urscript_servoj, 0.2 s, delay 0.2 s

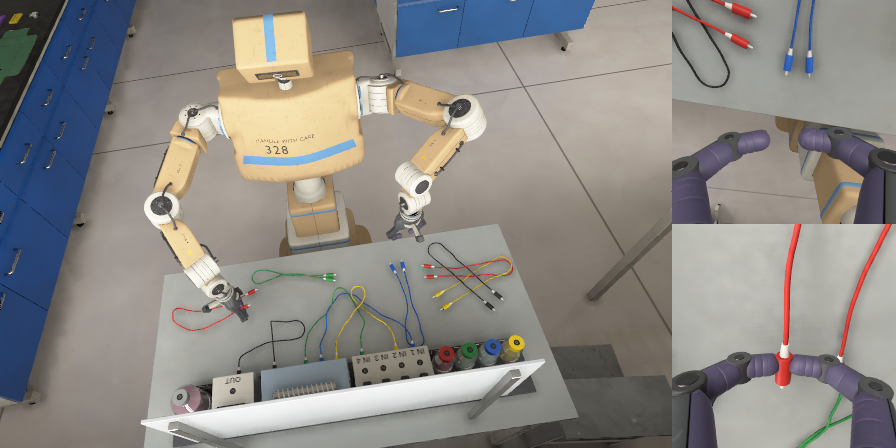R joints 79 26 -106 62 -65 7 -72, 448 -264 38, -4 12 -99, -94 -34 0, 6, tips 0 -11 128, 0 11 129. L joints 113 39 -126 111 -65 16 -98, 337 295 171, -13 -3 -99, 24 -97 0, 21, tips 0 19 130, 0 -19 131. Torso joints 568. Base. Camera 1030 91 1312, -56 -1 -83, 12 99 -9
servoj([1.3822, 0.4522, -1.8442, 1.0836, -1.1276, 0.1261, -1.2538]) # right
rq_move(243) # right
set_thumb([0.000, -0.011, 0.128]) # right
set_index([0.000, 0.011, 0.129]) # right
servoj([1.9725, 0.6874, -2.2043, 1.9413, -1.1322, 0.2797, -1.7122]) # left
rq_move(212) # left
set_thumb([0.000, 0.019, 0.130]) # left
set_index([0.000, -0.019, 0.131]) # left
set_torso([0.568])
set_base([0.000, 0.000, 0.0000])

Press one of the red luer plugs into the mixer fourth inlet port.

servoj([1.4473, 0.5906, -1.7458, 1.3811, -1.2513, -0.0054, -0.5538]) # right
rq_move(255) # right
set_thumb([0.000, 0.007, 0.116]) # right
set_index([0.000, -0.016, 0.108]) # right
servoj([1.9682, 0.6863, -2.2055, 1.9391, -1.1298, 0.2763, -1.7131]) # left
rq_move(211) # left
set_thumb([0.000, 0.020, 0.130]) # left
set_torso([0.570])
